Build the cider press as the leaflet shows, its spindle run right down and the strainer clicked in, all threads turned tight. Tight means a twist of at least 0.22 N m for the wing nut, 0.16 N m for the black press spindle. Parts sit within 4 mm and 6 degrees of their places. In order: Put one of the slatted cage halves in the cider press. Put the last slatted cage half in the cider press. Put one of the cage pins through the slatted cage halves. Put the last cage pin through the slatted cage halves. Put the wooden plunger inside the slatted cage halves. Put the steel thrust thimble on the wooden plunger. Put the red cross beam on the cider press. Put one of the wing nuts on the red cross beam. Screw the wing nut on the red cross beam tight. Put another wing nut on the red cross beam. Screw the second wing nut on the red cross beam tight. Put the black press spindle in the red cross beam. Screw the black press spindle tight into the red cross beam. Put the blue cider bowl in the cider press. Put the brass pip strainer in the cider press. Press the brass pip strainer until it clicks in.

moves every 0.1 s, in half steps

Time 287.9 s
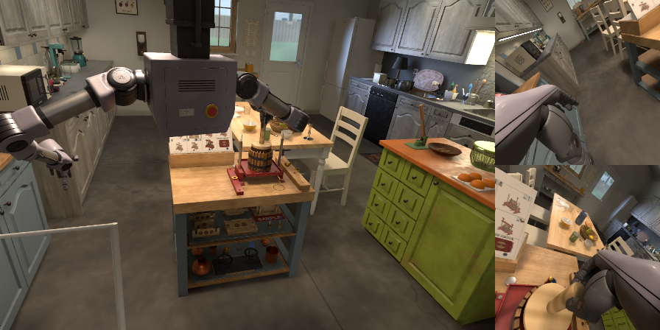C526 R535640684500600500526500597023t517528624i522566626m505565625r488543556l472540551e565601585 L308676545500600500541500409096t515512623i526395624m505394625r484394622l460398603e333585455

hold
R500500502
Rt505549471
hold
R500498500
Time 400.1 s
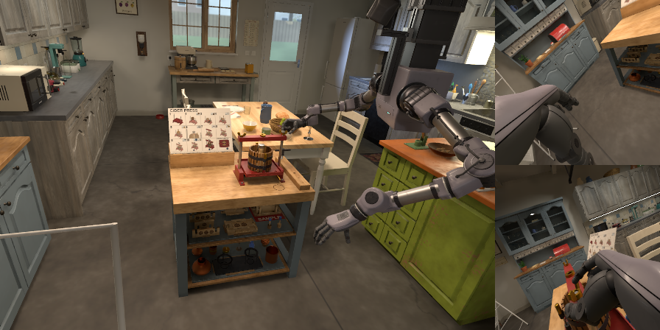C526 R573649695456545422410477537024t515519624i523573626m505544573r489540565l473538559e688602712 L590676469500600500600500491096t515512623i526395624m505394625r484394622l460398603e681585447

R505468508524476500500t500489500i501511500
R502472502530468499500t500491500i501509500
R497478494536466497500t500495500
R495486490540466494500
R495490488540470494500
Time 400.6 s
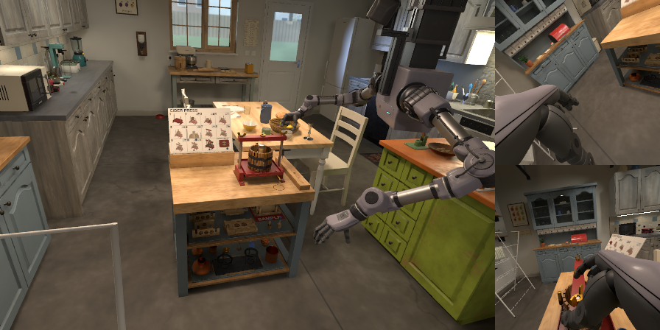C526 R574644694480569430403474502039t515509624i524583626m505544574r489540566l473538559e684596716 L590676470500600500600500491096t515512623i526395624m505394625r484394622l460398603e681585447

R495492488539472492500
R495492488539476492500
R495492488541482490500
R495494486541486490500
R495494488541492490500
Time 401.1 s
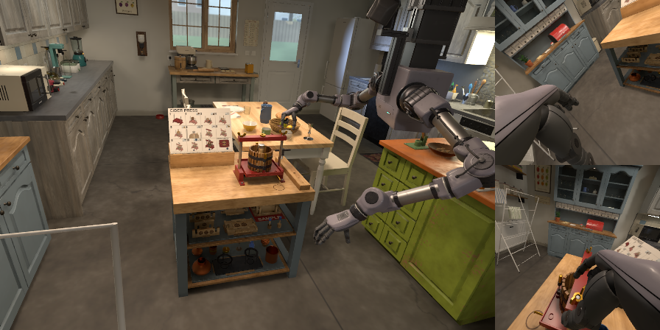C526 R573643692497590457404486477039t515509624i524583626m505544574r489540566l473538559e679601713 L590676470500600500600500491096t515512623i526395624m505394625r484394622l460398603e681585447

R495494488541498492500
R497494490539506492500
R499496490536512495500
R499498490530520497500
R501500492528526499500
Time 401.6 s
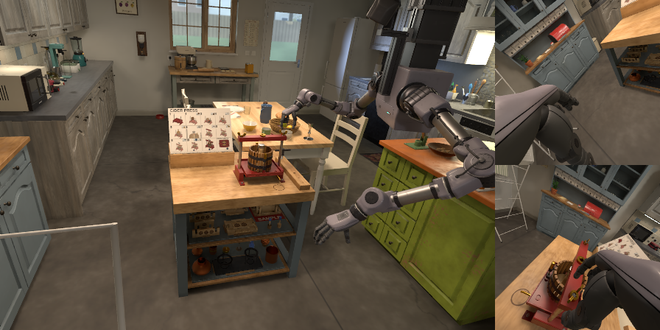C526 R573642690500599488401498486039t515509624i524583626m505544574r489540566l473538559e676613705 L590676470500600500600500491096t515512623i526395624m505394625r484394622l460398603e681585447

R501508492522530500500
R501518494516530501500
R502528496512526501500
R504534496508516501500
R500530500504508500500
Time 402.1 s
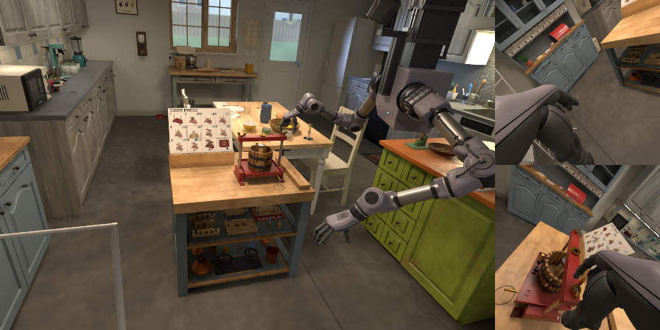C526 R573648689498600499400498507039t515509624i524583626m505544574r489540566l473538559e675628688 L590676469500600500600500491096t515512623i526395624m505394625r484394622l460398603e681585447

R495520509
R490508519
R491504529
R497500536
R514500541
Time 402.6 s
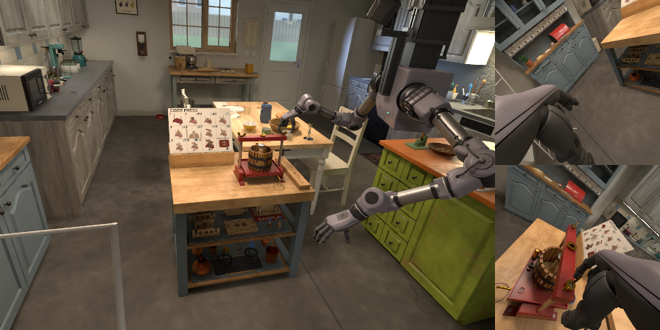C526 R572650696498600500400498507040t515509624i524584626m505544574r489540566l473538559e675626690 L590676469500600500600500491096t515512623i526395624m505394625r484394622l460398603e681585447

R530500537
R544500522
R548502498i500498500
R544502476i500496500
R529502461
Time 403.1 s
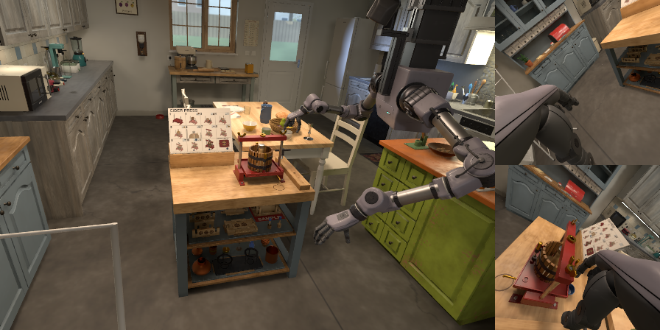C526 R582650697498600500400498507041t515509624i524586626m505544574r489540566l473538559e687614703 L590676470500600500600500491096t515512623i526395624m505394625r484394622l460398603e681585447

R508502451i499495500
R486502453i500496500
R466500463500500500500
R456502482500500500500
R452502502i500502500
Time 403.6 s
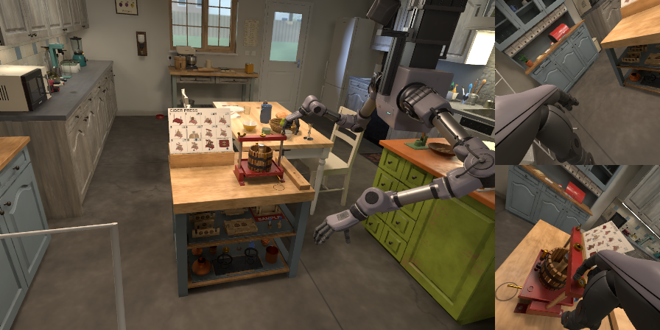C526 R576650689497600500400497508037t515509624i523579626m505544574r489540566l473538559e680628688 L590676469500600500600500491096t515512623i526395624m505394625r484394622l460398603e681585447

R460502524i500504500
R474500541
R490498541i500505500
R496498526
R499500508
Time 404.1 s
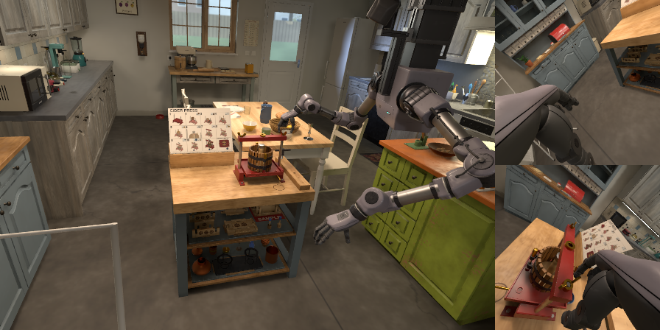C526 R571650696498600500400498508040t515509624i524585626m505544574r489540566l473538559e674626691 L590676470500600500600500491096t515512623i526395624m505394625r484394622l460398603e681585447

Ri500501500
hold
R507500507i500499500
R520500520
R537500527i500498500
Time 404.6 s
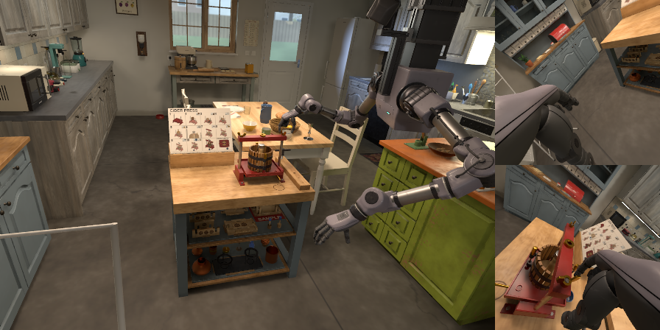C526 R574650698498600500400498508041t515509624i524586626m505544574r489540566l473538559e677624694 L590676469500600500600500491096t515512623i526395624m505394625r484394622l460398603e681585447

R548500516i500497500
R548502494
R537502470i500496500
R522502458i499495500
R502502452
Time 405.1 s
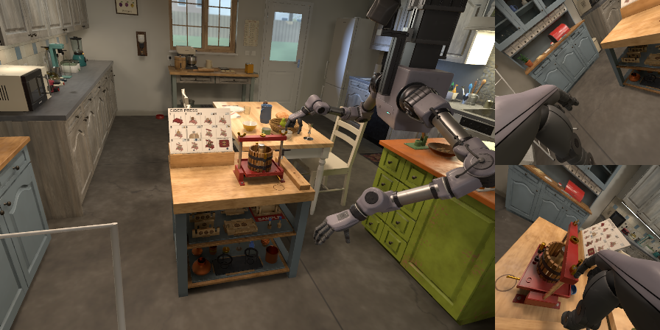C526 R583651694498600500400498508039t515509624i524583626m505544574r489540566l473538559e689617701 L590676470500600500600500491096t515512623i526395624m505394625r484394622l460398603e681585447

R480500456i500496500
R463500467
R453502488i500501500
R453502510i500503500
R463502530i500504500
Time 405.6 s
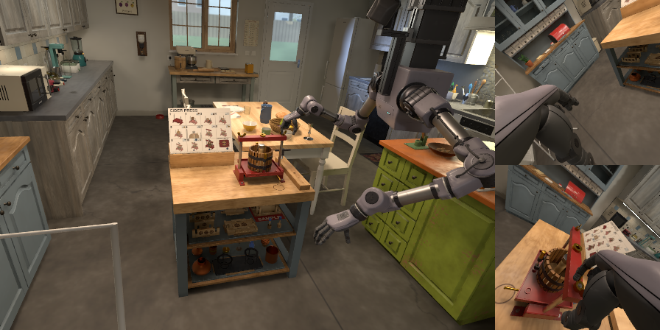C526 R573651690498600500400498508037t515509624i523579625m505544574r489540566l473538559e676629686 L590676469500600500600500491096t515512623i526395624m505394625r484394622l460398603e681585447

R480500542i500505500
R500498548i500505500
R522500546i500504500
R539502531i500502500
R549500508
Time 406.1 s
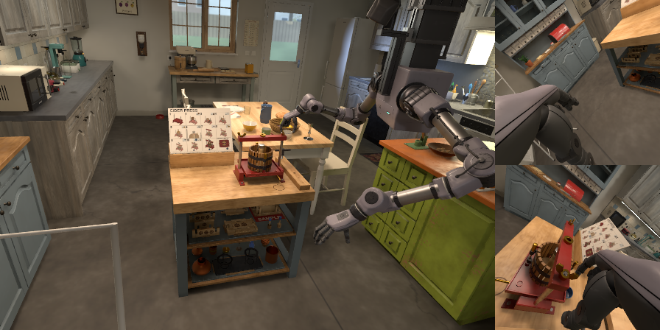C526 R577651700498600500400498508042t515509624i524587625m505544574r489540566l473538559e681620698 L590676470500600500600500491096t515512623i526395624m505394625r484394622l460398603e681585447

R545500486i500498500
R535500467i500496500
R518502454i499494500
R495502450
R476502458i499495500
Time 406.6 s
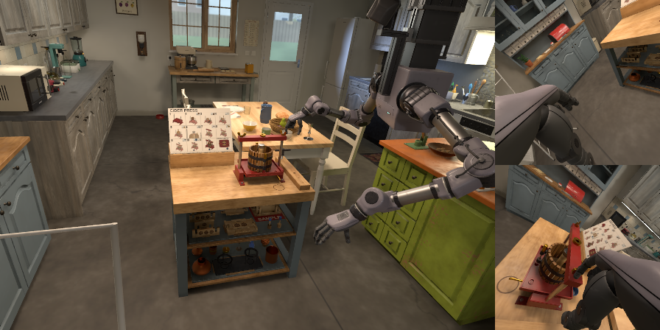C526 R582651691497600500400498508039t515509624i524582625m505544574r489540566l473538559e687621696 L590676470500600500600500491096t515512623i526395624m505394625r484394622l460398603e681585447

R459500474
R451500492
R453502514i500503501
R465502533i500505501
R486500547i500505500
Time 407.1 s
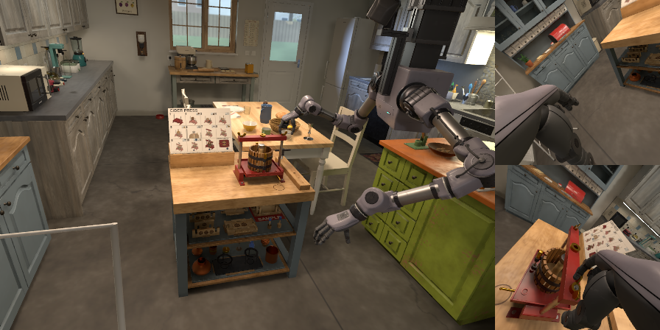C526 R571651693498600500400498508038t515509624i524581626m505544574r489540566l473538559e674629686 L590676469500600500600500491096t515512623i526395624m505394625r484394622l460398603e681585447

R509500549i500504500
R528500542i500503500
R542500524
R548500502
R544502480i500497500
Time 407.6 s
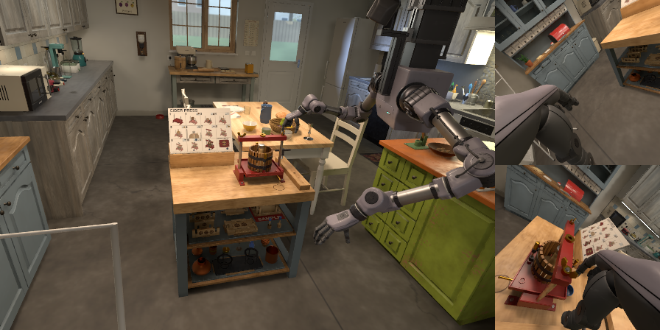C526 R580651699498600500400498508042t515509624i524588626m505544574r489540566l473538559e685617701 L590676470500600500600500491096t515512623i526395624m505394625r484394622l460398603e681585447

R531502463i499495500
R512500455i499494499
R490502453i499494499
R470502461
R456500476
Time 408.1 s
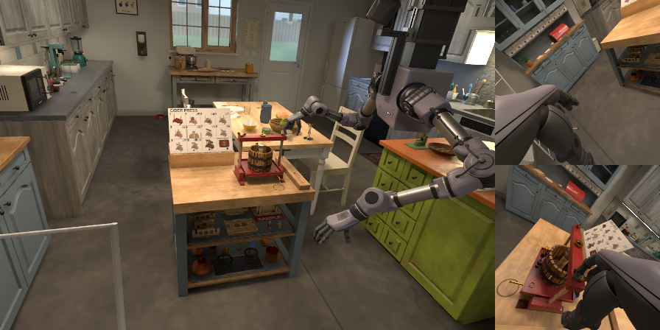C526 R579651689497600500400497508038t515509624i523580625m505544574r489540566l473538559e684626691 L590676470500600500600500491096t515512623i526395624m505394625r484394622l460398603e681585447

R455500496
R461502516i500503501
R474500524i500504501
R486500525i500505501
R496500518
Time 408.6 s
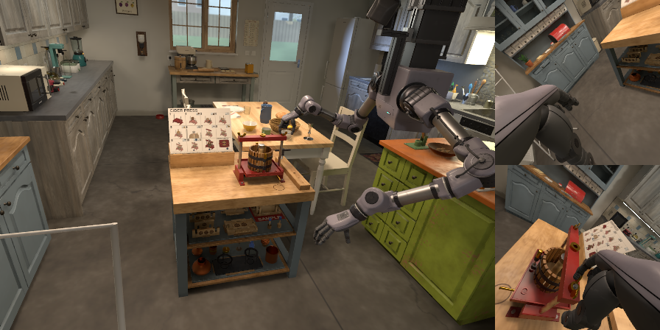C526 R572651692498600500400498507038t515509624i524581626m505544574r489540566l473538559e675629687 L590676469500600500600500491096t515512623i526395624m505394625r484394622l460398603e681585447

Ri500504500
Ri500504500
hold
hold
R496498502t500502500i500498500
R492498503t500506500i499494500
